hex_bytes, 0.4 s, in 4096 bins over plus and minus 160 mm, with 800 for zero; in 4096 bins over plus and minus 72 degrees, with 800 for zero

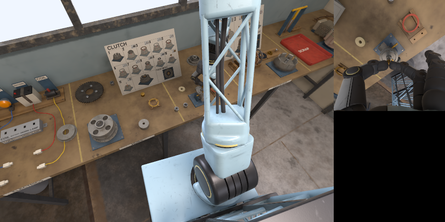R 206 708 614, 0 100 1, 94 1 -35, 0, tips 0 -14 158, 30 100 174, 0 9 160, -30 101 173. Camera 835, 0 85 53, 100 0 0

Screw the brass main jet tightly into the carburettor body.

7EC8038047FE801B92FFF80081E7E48007D38108007E27DE8007D8814
